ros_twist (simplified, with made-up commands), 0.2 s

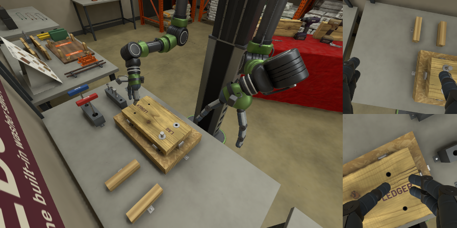R 538 -135 980, 19 -6 -98, -33 -94 0, 30, tips 0 -24 146, 12 23 146, -12 23 147. L 508 328 1133, 47 4 -88, 9 -100 0, 126, tips 0 75 145, 12 -73 147, -12 -74 147. Base. Camera 834 429 1525, -49 -47 -73, -71 71 2

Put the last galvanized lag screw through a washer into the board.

right_twist: {linear: {x: -0.004, y: -0.236, z: -0.009}, angular: {x: 0.06, y: 0.17, z: -0.06}}
right_gripper: {position: 0.030}
right_thumb: {thumb_x: 0.000, thumb_y: 0.000, thumb_z: 0.000}
right_index: {index_x: 0.000, index_y: 0.000, index_z: 0.000}
right_middle: {middle_x: 0.000, middle_y: 0.000, middle_z: 0.000}
left_twist: {linear: {x: 0.000, y: 0.000, z: 0.000}, angular: {x: 0.00, y: 0.00, z: 0.00}}
left_gripper: {position: 0.126}
left_thumb: {thumb_x: 0.000, thumb_y: 0.000, thumb_z: 0.000}
left_index: {index_x: 0.000, index_y: 0.000, index_z: 0.000}
left_middle: {middle_x: 0.000, middle_y: 0.000, middle_z: 0.000}
cmd_vel: {linear: {x: 0.000, y: 0.000}, angular: {z: 0.00}}
